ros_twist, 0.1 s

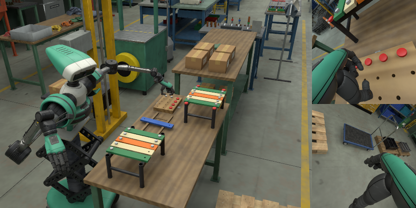R 286 -576 306, 0 1 -100, 70 -71 0, 96, tips 15 -12 123, 21 106 124, 4 106 125, -13 107 122, -28 104 102. L 537 583 81, 0 -1 -100, -99 -17 0, 15, tips 17 -26 106, 17 -67 108, 6 -43 74, -10 -40 66, -21 -39 60. Base. Camera 948 -1514 1179, -21 85 -48, 97 23 -2

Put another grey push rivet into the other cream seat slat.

right_twist: {linear: {x: 0.000, y: 0.000, z: 0.000}, angular: {x: 0.00, y: 0.00, z: 0.00}}
right_gripper: {position: 0.096}
right_thumb: {thumb_x: 0.000, thumb_y: 0.000, thumb_z: 0.000}
right_index: {index_x: 0.000, index_y: 0.000, index_z: 0.000}
right_middle: {middle_x: 0.000, middle_y: 0.000, middle_z: 0.000}
right_ring: {ring_x: 0.000, ring_y: 0.000, ring_z: 0.000}
right_little: {little_x: 0.000, little_y: 0.000, little_z: 0.000}
left_twist: {linear: {x: -0.064, y: 0.220, z: -0.078}, angular: {x: -0.06, y: -0.01, z: 0.24}}
left_gripper: {position: 0.014}
left_thumb: {thumb_x: 0.000, thumb_y: 0.000, thumb_z: 0.000}
left_index: {index_x: 0.000, index_y: 0.000, index_z: 0.000}
left_middle: {middle_x: 0.000, middle_y: 0.000, middle_z: 0.000}
left_ring: {ring_x: 0.000, ring_y: 0.000, ring_z: 0.000}
left_little: {little_x: 0.000, little_y: 0.000, little_z: 0.000}
cmd_vel: {linear: {x: 0.000, y: 0.000}, angular: {z: 0.00}}
